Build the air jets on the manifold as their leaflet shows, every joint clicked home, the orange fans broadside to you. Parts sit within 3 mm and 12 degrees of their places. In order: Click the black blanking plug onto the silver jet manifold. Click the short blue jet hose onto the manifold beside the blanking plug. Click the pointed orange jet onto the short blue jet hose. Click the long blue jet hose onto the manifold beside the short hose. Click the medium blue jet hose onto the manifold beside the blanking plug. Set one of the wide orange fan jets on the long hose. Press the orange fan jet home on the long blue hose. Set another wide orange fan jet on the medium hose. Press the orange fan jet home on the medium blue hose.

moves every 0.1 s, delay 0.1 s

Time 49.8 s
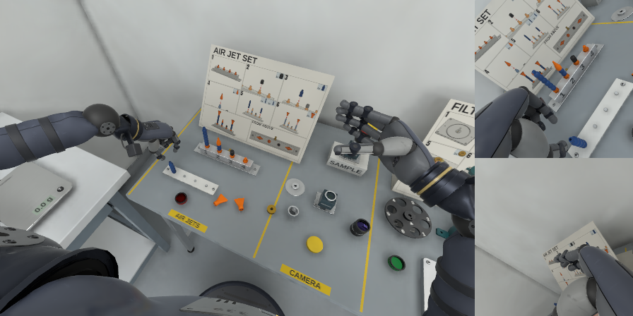C554 R547568317406503535535505593096t515488623i521606624m504606625r487607622l472604602e583628224 L447635352500600500424500435016t515475624i515431625m507457574r490460566l479461559e373566283 E516554

hold
hold
hold
L500510499
L500520499
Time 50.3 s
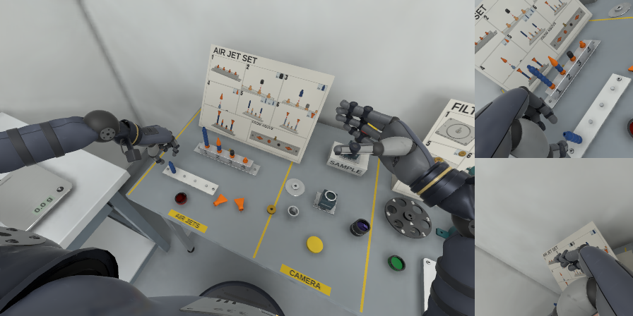C554 R547568317406503535535505593096t515488623i521606624m504606625r487607622l472604602e583628224 L446637351500600500424500435016t515475624i515431625m507457574r490460566l479461559e372566283 E516554

L500522499
L500518500
L500510500
L500503500
hold
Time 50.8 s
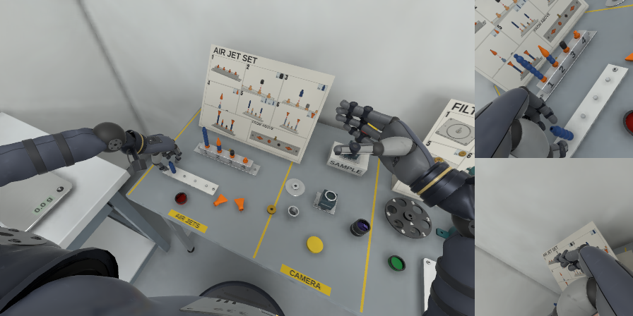C554 R547568317406503535535506593096t515488623i521606624m504606625r487607622l472604602e583628224 L446646351500600500424500435016t515475624i515431625m507457574r490460566l479461559e374571283 E516554

hold
Lt500495500i500504500
Li501505500
Lt500495500i501505500
Lt500495500i501505500
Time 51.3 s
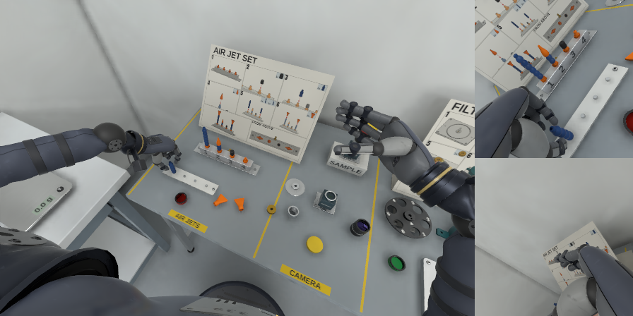C554 R547568317406503535535506593096t515488623i521606624m504606625r487607622l472604602e583628224 L446647351500600500424500435010t515471624i515435625m507457574r490460566l479461559e374571283 E516554

Li500505500
Lt500496500i500505500
Lt500495500i500505500
Lt500497499i500503499
Lt500492497i501508497m500500499r500499498l500500499
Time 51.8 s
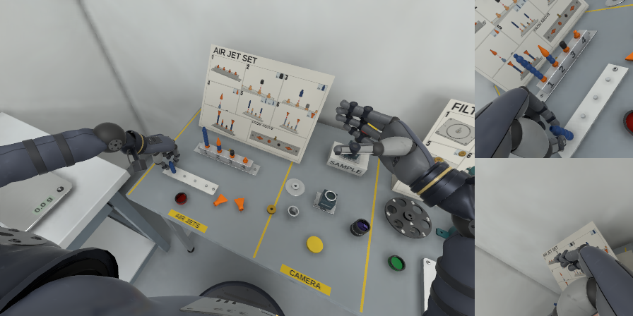C554 R547568317406503535535505593096t515488623i521606624m504606625r487607622l472604602e583628224 L446647351500600500424500435004t515467625i516440626m507457574r490460566l479461559e374571283 E516554

Lt501487495i502513495m500500497r500500497l500500497
L501498500t501486495i502514495
L504490500m500500497r500500497
L509482501500501500500m500500497r500500497l501499498
L526483502500503500500m500500497l501499498
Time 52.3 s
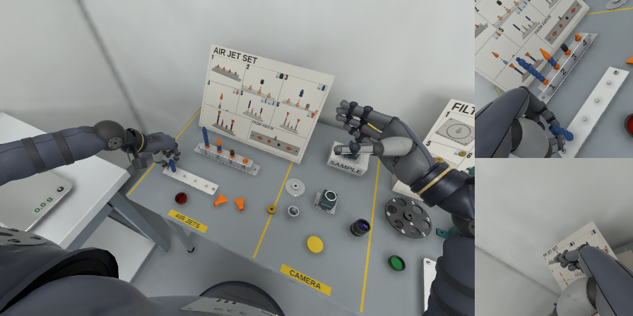C554 R547568317406503535535506593096t515488623i521606624m504606625r487607622l472604602e583628224 L447644351500600500424500435002t515466624i516441625m507457571r490460563l479461556e374571283 E516554

L543488504500504500500m500500497r500500497l501499498e518526519
L550491506500505501500t502487496m500500497l500500498
L552492507500505500500
L552492506500505500500m500500497r500499497l500500498
L551491505500505500500
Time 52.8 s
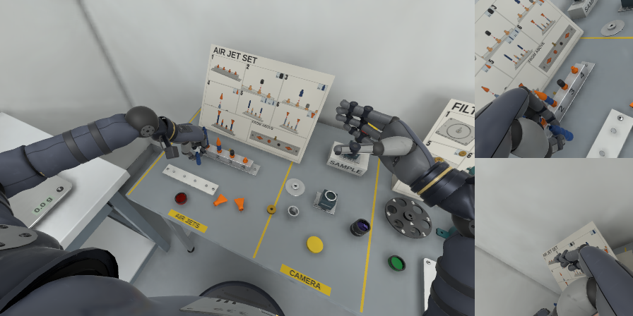C554 R547568317406503535535506593096t515488623i521606624m504606625r487607622l472604602e582628224 L471637353500600500419500442002t515466624i516441625m507456566r490460559l479460553e384583293 E516554

L552491505500505500500
L552492506501505500500m500499498r499499499l500499499
L550492506501505500500
L546493505500505500500
L533500503500504500500r500498499l500499499
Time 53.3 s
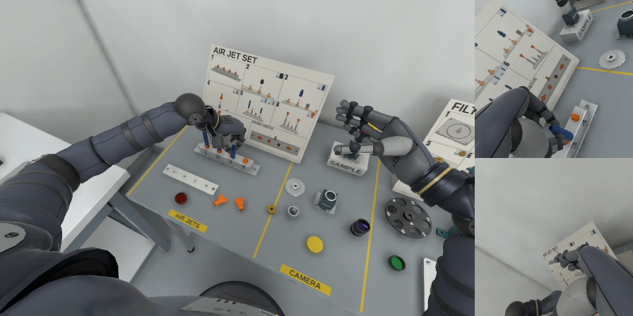C554 R547568317406503535535506593096t515488623i521606624m504606625r487607622l472604602e582628224 L499633357500600500413500450003t515466624i516441625m507455563r490458557l478459551e406595307 E516554

L519507502
L507506500
L501502500
hold
hold
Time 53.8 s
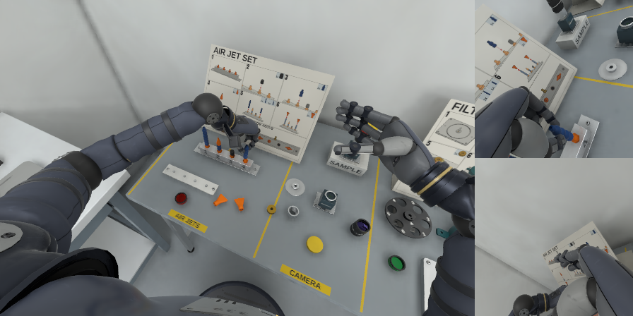C554 R547568317406503535535505593096t515488623i521606624m504606625r487607622l472604602e583628224 L507635357500600500412500452003t515466624i516441625m507455563r490457556l478458551e415597311 E516554

L500500499501501499500t503483495i503516494
L499501499501501498500t504474490i505525489l500501501
L499501499501500497500t504472488i505527487
L499501499i505528487
L499502500500500498500l501500500
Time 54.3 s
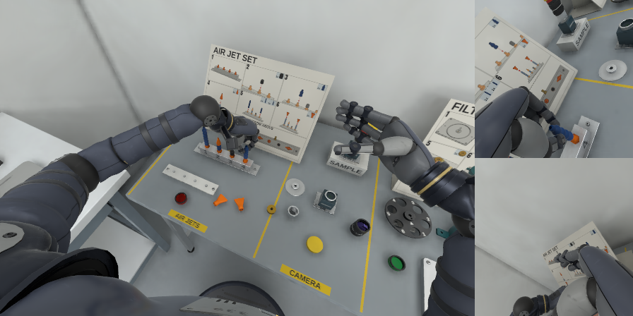C554 R547568317406503535535506593096t515488623i521606624m504606625r487607622l472604602e583628224 L507635357503600501412503453001t515465624i516441625m507455563r490457556l478459551e414598310 E516554

L500502500501500498500i505528486
L500504500
L499506500
L499509499
L499512499t506472488
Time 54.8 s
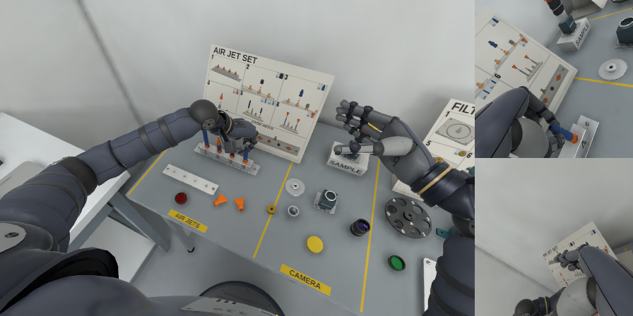C554 R547568317406503535535505593096t515488623i521606624m504606625r487607622l472604602e583628224 L507637357505600502412505453001t514465624i516442625m507455563r490457556l478459551e413599309 E516554

L498515499
L498519498
L498520499t504472488
L498518499498500501500
L499512499
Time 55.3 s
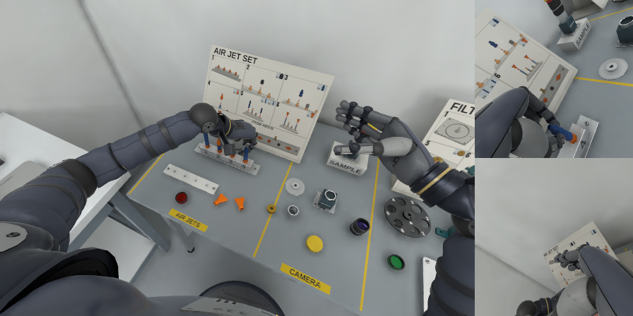C554 R547568317406503535535505593096t515488623i521606624m504606625r487607622l472604602e583628225 L507638358506600504412507453001t514464624i516442625m507455563r490457556l478459551e413600309 E516554

L499505500
L500500500
L500496500
L500495500
hold
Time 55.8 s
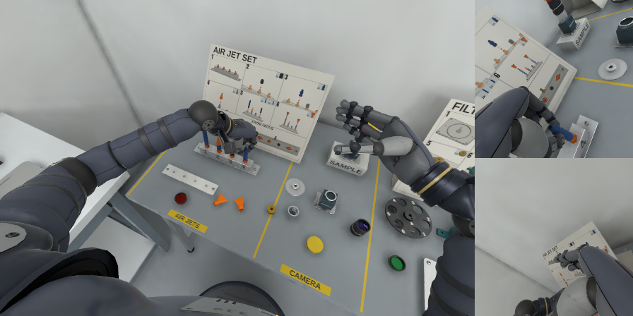C554 R547568317406503535535506593096t515488623i521606624m504606625r487607622l472604602e582627224 L507637357505600502412505453001t514465624i516442625m507455563r490457556l478459551e413599308 E516554

hold
L500497500t502485495i503515495
L500498500t500499500i500500501
Lt500501500i500498500
L500499499t500502499i499497499
Lt500503499i499497499
Lt500508500i499492500m500500502r500501502l500501501
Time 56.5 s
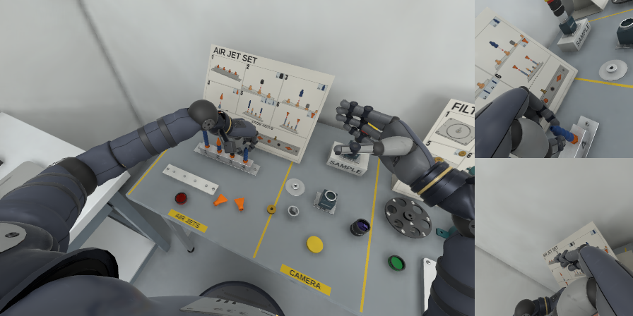C554 R547568317406503535535505593096t515488623i521606624m504606625r487607622l472604602e583628224 L507637357505600502412506453006t514468624i516439625m507455563r490457556l478459551e413599308 E516554

Li499494500m500503504r500500504l501503503
L500499500i500496500m500501507r500501504l500502505
L500490499t501501500m500500504r500503504l500501503
L499480498499502500500m499500503r500503504l500500502
L496480494497507501500m499500502r500501504l501500502
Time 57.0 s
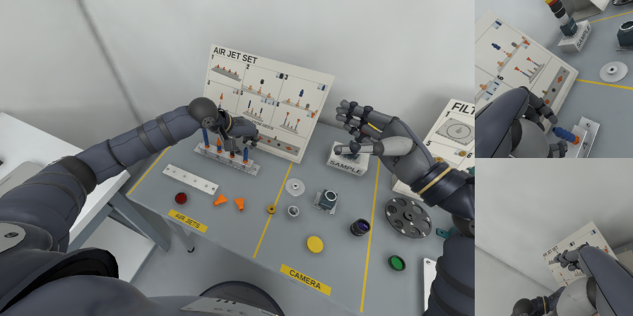C554 R547568317406503535535506593096t515488623i521606624m504606625r487607622l472604602e583628224 L507634357505600502412505453015t515475624i515432625m507457569r490459561l478461555e413598309 E516554

L492487489496513501500r500500504
L490497486495515502500m500500502r500500502
L490503485494516502500m500500502r500500502l500500502
L491506485493517501500m500500502
L491506485494517501500m500500502
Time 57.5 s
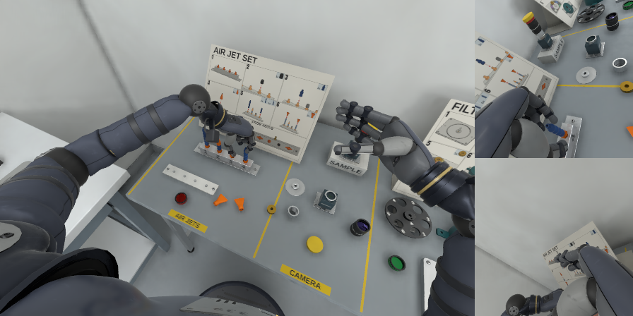C554 R547568317406503535535505593096t515488623i521606624m504606625r487607622l472604602e583628224 L502630350502600492403500477015t515474624i515432625m506457572r490460565l479461558e410594311 E516554

L491507485494516502500m500499502l500500501
L490507485494516502500
L490506485494516502500
L491506485494516502500
L491507485494516501500
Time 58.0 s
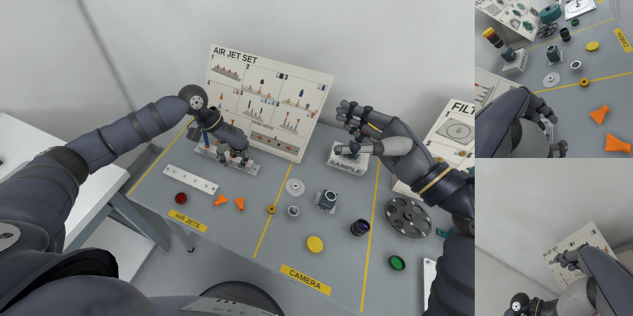C554 R547568317406503535535505593096t515488623i521606624m504606625r487607622l472604602e583628224 L496634341494598482400496508015t515474624i515432625m506457574r490460566l478461559e410593311 E516554

L491507485494517501500
L491506485494517502500
L491506485494516502500
L491507485494516502500
L491507484494516502500
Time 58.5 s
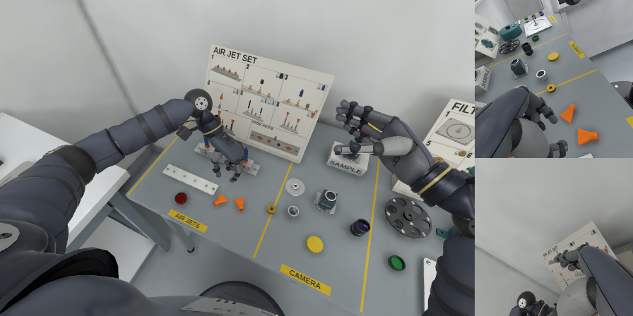C554 R547568317406503535535506593096t515488623i521606624m504606625r487607622l472604602e583628224 L491637332485595474408496540015t515474624i515432625m506457574r490460566l478461559e413594312 E516554

L491506484494516502500e507499504
L491507485494516502500
L492510485494516502500
L492513486495515502500
L494517490497510501500
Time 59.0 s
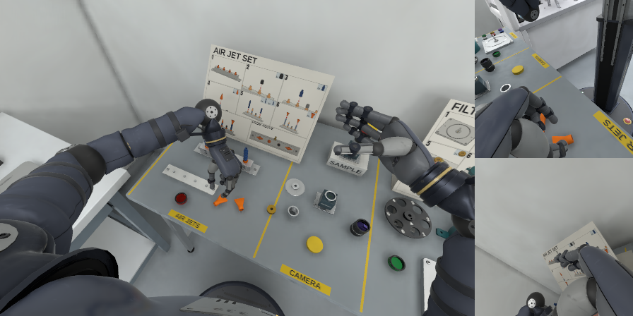C554 R547568317406503535535505593096t515488623i521606624m504606625r487607622l472604602e582628224 L485642323473592470425499566015t515474624i515432625m506457574r490460566l478461559e417595314 E516554

L497520495498505501500
L499513498
L500504500500500500500
hold
hold
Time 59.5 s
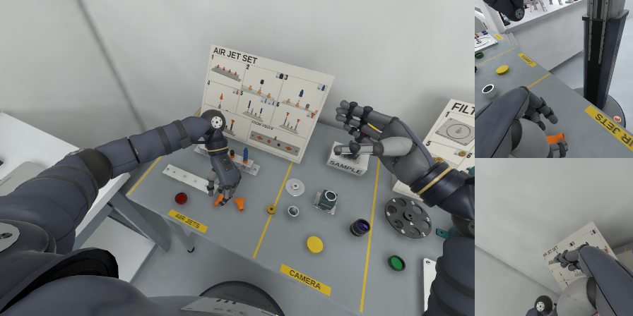C554 R547568317406503535535506593096t515488623i521606624m504606625r487607622l472604602e582628224 L484649322470591470430500571015t515474624i515432625m506457574r490460566l478461559e420598313 E516554

L500508499
L501516499
L501517500
L500514500
L500508500
hold
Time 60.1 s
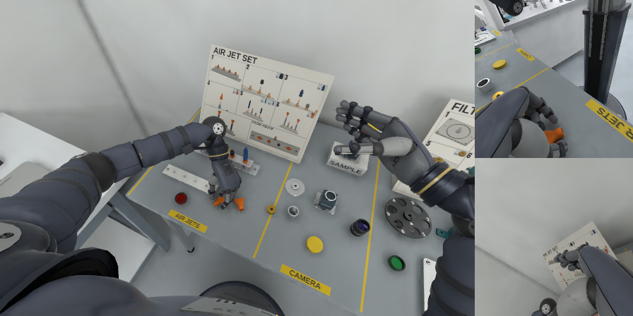C554 R547568317406503535535506593096t515488623i521606624m504606625r487607622l472604602e582628224 L484655321470590470430500571015t515474624i515432625m506457574r490460566l478461559e421600312 E516554

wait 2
Lt500496500i500504500
hold
Lt500496500i500504500
Lt499496500i500504500
Li500504500
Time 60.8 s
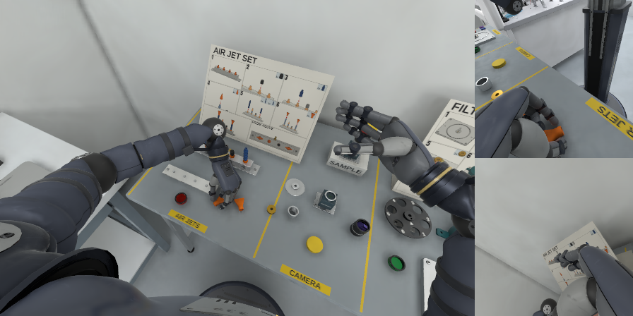C554 R547568317406503535535506593096t515488623i521606624m504606625r487607622l472604602e582628224 L484656321470591470430500571010t516471624i516435625m506457574r490460566l478461559e421600312 E516554

Lt499497500i500504500
Lt500496500i500505500
Lt500496500i500505500
Lt500499500i500501500
Lt500495498i501505498r500500499
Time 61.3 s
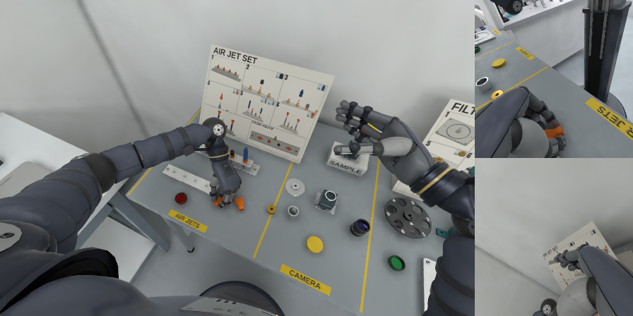C554 R547568317406503535535505593096t515488623i521606624m504606625r487607622l472604602e582628224 L484656321470591470430500571004t515467625i515440626m506457574r490460566l478461559e421600312 E516554

Lt501491497i502509497m500500497r500500497l501500497
Lt501492497
Lt500496499i500504499m500500497r500500497
Lt500497499i500503499m500500497r500500497l501500498
L499495500m500500497l500499498
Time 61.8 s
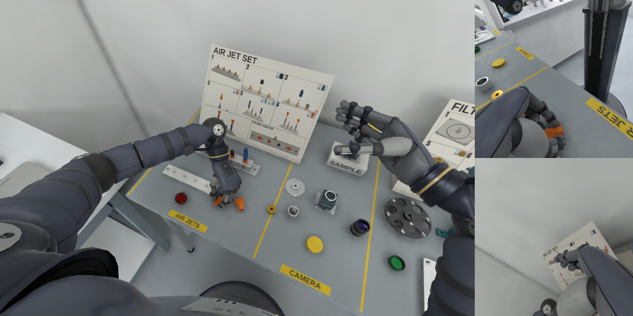C554 R547568317406503535535506593096t515488623i521606624m504606625r487607622l472604602e582628224 L484656321470591470430500571003t515467624i516441625m506456571r490460563l479461557e421600312 E516554

L499485501502500499500m500500497r500499498
L498480506505499496500
L496483511510498493500
L494487514513498491500
L494488516514497490500
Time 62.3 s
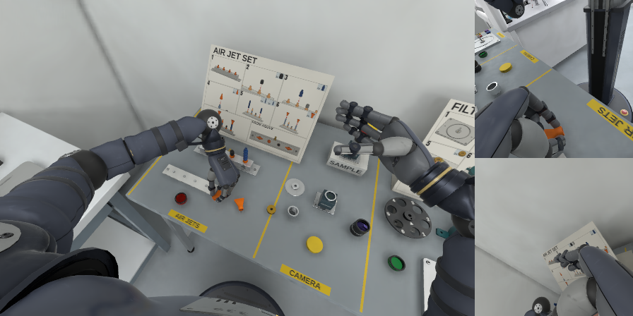C554 R547568317406503535535506593096t515488623i521606624m504606625r487607622l472604602e582628224 L484649324475594478429498570004t515467624i516441625m506456568r490459561l479460555e416597312 E516554

L494488516514497490500
L494489516514497490500
L494489516514497489500
L494489516514498489500
L494489516514498490500e478490490
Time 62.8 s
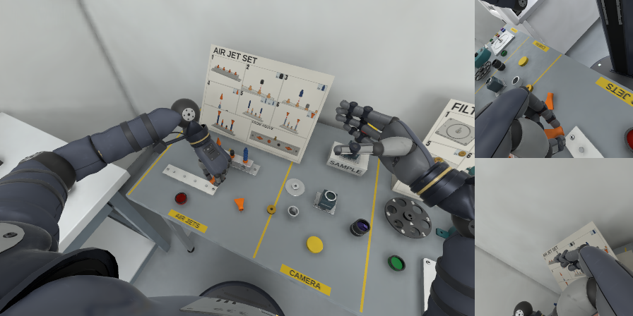C554 R547568317406503535535506593096t515488623i521606624m504606625r487607622l472604602e582628224 L481643334495600504424494565004t515467624i516441625m506456568r490459560l479460555e403593307 E516554

L494490516514497490500
L495489517514497489500
L495489516514497490500
L494490515514497490500
L494490516514497490500
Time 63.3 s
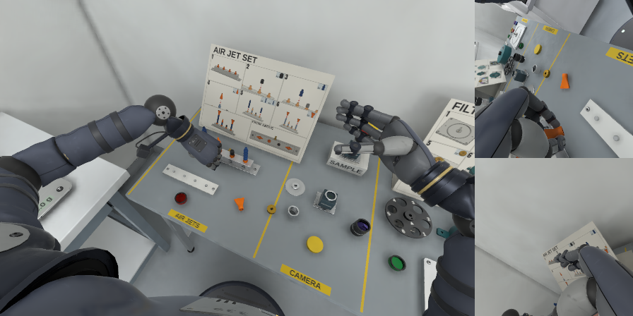C554 R547568317406503535535506593096t515488623i521606624m504606625r487607622l472604602e583627224 L479636345514594531420492559004t515467624i516441625m506456568r490459560l479460555e392588300 E516554

L494490516515497490500
L495491516515498489500
L495491516514498489500t501496499
L495491516514497490500
L495491516515497490500
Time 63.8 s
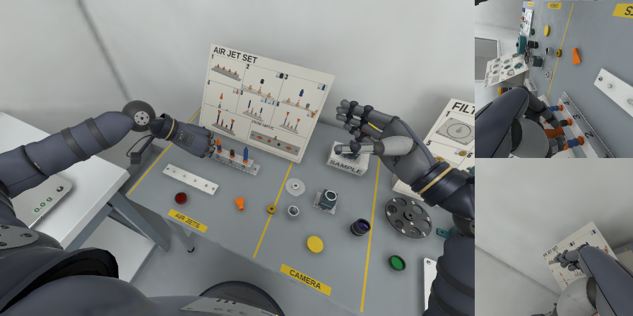C554 R547568317406503535535505593096t515488623i521606624m504606625r487607622l472604602e583627224 L476630355529578556415494553004t515467624i516441625m506456568r490459560l479460555e384585292 E516554

L495491517515497490500
L495491517514497490500
L495491517514497490500
L495491517514497490500
L496492516514498490500
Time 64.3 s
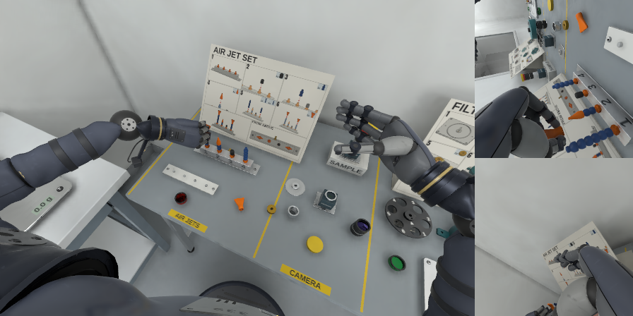C554 R547568317406503535535506593096t515488623i521606624m504606625r487607622l472604602e583627224 L474624365538553576412497547004t515467624i516441625m506456568r490459560l479460555e381586285 E516554

L497497513512498492500
L498505509508498495500
L499507505504499498500
L500504501
Le499498500
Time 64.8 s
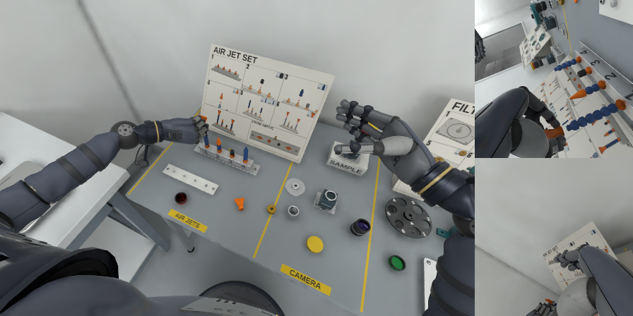C554 R547568317406503535535506593096t515488623i521606624m504606625r487607622l472604602e583627224 L472623371541534585410500543004t515467624i516441625m506456568r490459560l479460555e385597279 E516554

hold
hold
L500501500499501499500
L499501500498502498500
L499503499
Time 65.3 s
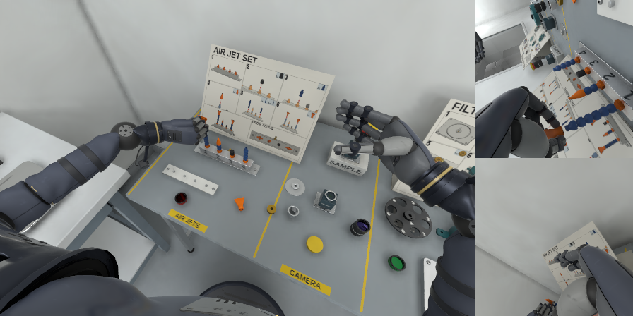C554 R547568317406503535535505593096t515488623i521606624m504606625r487607622l472604602e583628224 L472623371541534585410500544004t515467624i516441625m506456568r490459560l479460555e385597279 E516554

L500505500499500500500
L500505500
L500504500
hold
hold
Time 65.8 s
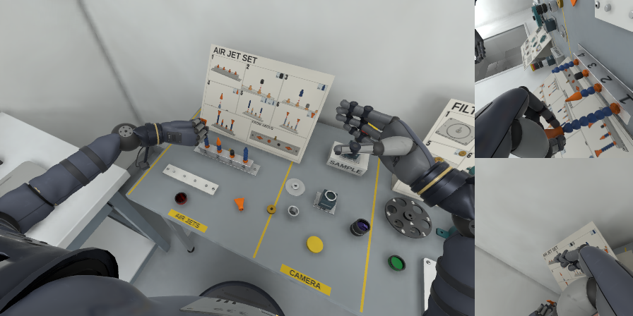C554 R547568317406503535535506593096t515488623i521606624m504606625r487607622l472604602e582628224 L472626371543535583411502545003t515467624i516441625m506456568r490459560l479460555e386599279 E516554

hold
L500500500t500499500i500502500
Lt501500500i500501500
L500499500t500502500i500499500
Lt500503500i500497500
Lt500504500i500496500
Lt500508500i499491500m500500502r500500501l500500501
Lt500509500i499489499m500501503r500500502l500500502
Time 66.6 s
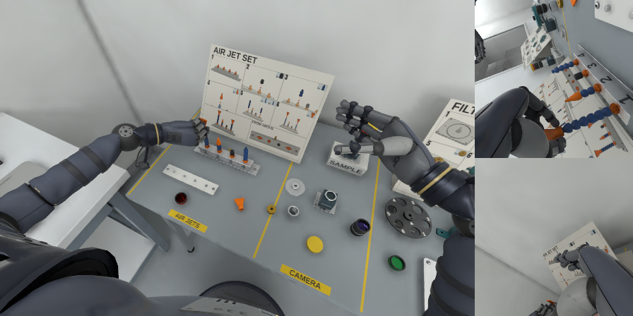C554 R547568317406503535535506593096t515488623i521606624m504606625r487607622l472604602e583628224 L472626371543535583411502545008t515470624i516438626m506456568r490459560l479460555e386599279 E516554

L500499499t500508500m500501504r500501504l500500503
L498496497497501501500i500495500m500501503l500500502
L496492495493501503500m500500502l500500502
L495488494489500506500m500500502r500500502
L494485495486500508500m500499502
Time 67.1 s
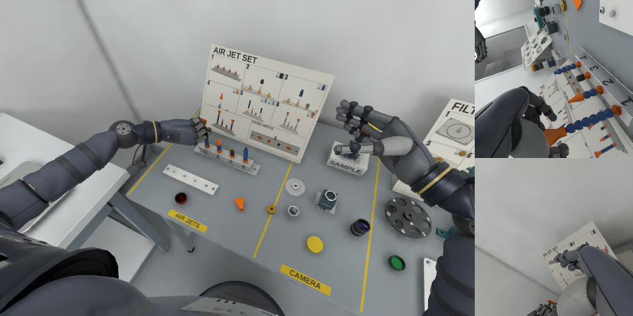C554 R547568317406503535535505593096t515488623i521606624m504606625r487607622l472604602e583628224 L471624370542540581411503545022t515479624i515427625m506457572r490460564l478460558e384595280 E516554

L494484497484500508500l500500501
L495484499484500508500
L496484502484500508500l501501501
L497485504483500508500
L499486506483500508500e512493524
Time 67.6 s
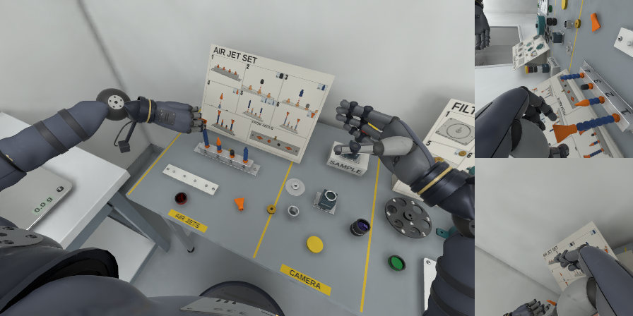C554 R547568317406503535535505593096t515488623i521606624m504606625r487607622l472604602e583628224 L468616368534567566410502545023t515480624i515426626m506457574r490460566l478460559e380580290 E516554

L500487507484500509500
L501489508484500509500
L501491509484500508500
L501493510484500508500
L501495510483500509500
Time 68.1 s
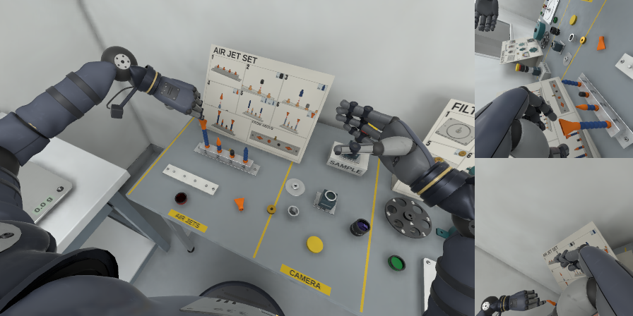C554 R547568317406503535535506593096t515488623i521606624m504606625r487607622l472604602e582628224 L467611371521589541410501544023t515480624i515426626m506457574r490460566l479461560e390578304 E516554

L501497510483500509500
L501500509484500508500
L501503508486500508500
L501505507487499508500
L500506505490500506500
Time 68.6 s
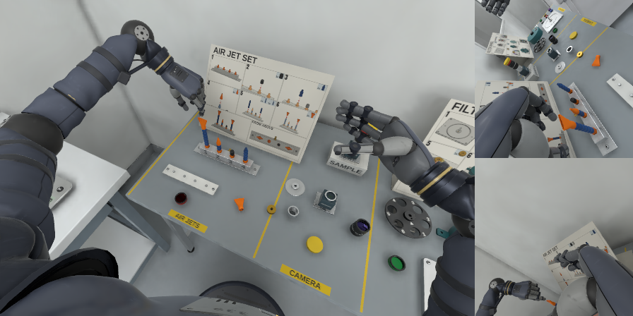C554 R547568317406503535535506593096t515488623i521606624m504606625r487607622l472604602e582628224 L467611375506599511410501544023t515480624i515426626m506457574r490460566l479461560e405576318 E516554

L500505503493500503500
hold
hold
L499500500500500501500
hold
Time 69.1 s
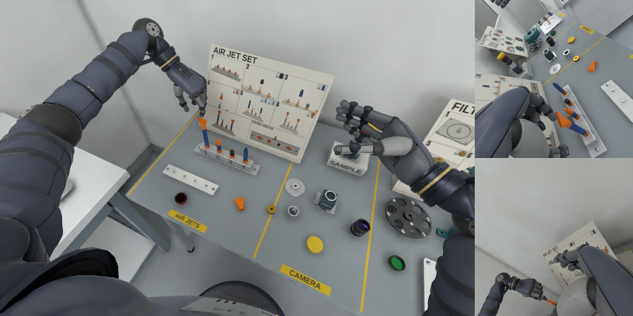C554 R547568317406503535535506593096t515488623i521606624m504606625r487607622l472604602e583628224 L467613376501600500410501544023t515480624i515426626m506457574r490460566l479461560e412575322 E516554

hold
L500502500
L500504499
L500507499
L499509500
